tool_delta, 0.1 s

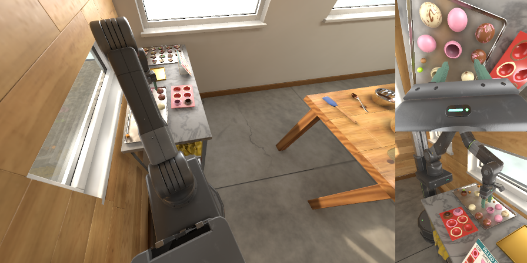R -312 608 747, 0 100 0, 86 0 51, 62. Base. Camera 692, 0 83 56, 100 0 0

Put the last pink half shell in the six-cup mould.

R519482510500500500500 B500500500
